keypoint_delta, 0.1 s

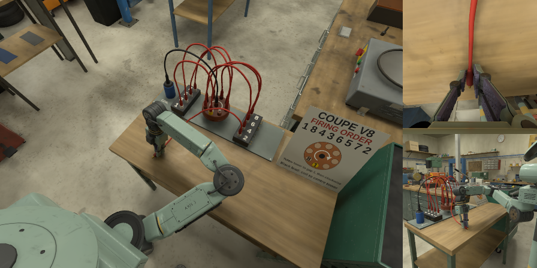R -212 829 399, -13 98 -16, 78 0 -63, 15. Base. Camera 851, -1 86 51, 100 1 0

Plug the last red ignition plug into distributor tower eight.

R500501500511500491487500510 B500500500
